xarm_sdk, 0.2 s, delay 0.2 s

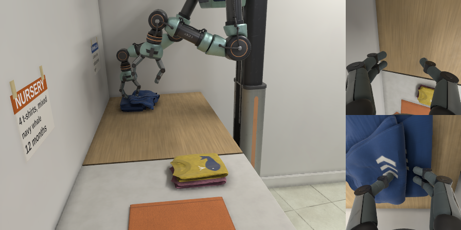R 495 -259 64, -11 0 -99, 99 -12 -11, 42, tips 0 -30 145, 12 29 147, -12 29 146. L 397 220 264, 26 -14 -96, -97 1 -26, 71, tips 0 45 146, 12 -43 146, -12 -44 147. Base. Camera 383 1406 518, -7 -94 -33, -100 9 -4
right.set_servo_cartesian([495.4, -258.9, 63.7, -173.8, 0.9, 83.1])
right.set_gripper_position(281)
right.move_thumb(0.0, -30.0, 145.3)
right.move_index(11.5, 28.7, 146.6)
right.move_middle(-11.5, 28.9, 146.5)
left.set_servo_cartesian([397.4, 219.8, 264.1, -164.8, -7.6, -92.5])
left.set_gripper_position(479)
left.move_thumb(0.0, 44.7, 145.7)
left.move_index(11.5, -43.2, 146.4)
left.move_middle(-11.5, -43.6, 146.6)
base.move(0.0, 0.0, 0.0)

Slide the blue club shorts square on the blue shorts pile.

right.set_servo_cartesian([493.0, -258.3, 63.7, -172.9, 0.9, 83.1])
right.set_gripper_position(219)
right.move_thumb(0.0, -22.5, 143.7)
right.move_index(11.5, 22.4, 145.5)
right.move_middle(-11.5, 22.6, 145.4)
left.set_servo_cartesian([397.4, 219.7, 264.1, -164.8, -7.6, -92.5])
left.set_gripper_position(482)
left.move_thumb(0.0, 45.2, 145.7)
left.move_index(11.5, -43.6, 146.4)
base.move(0.0, -0.1, 0.0)
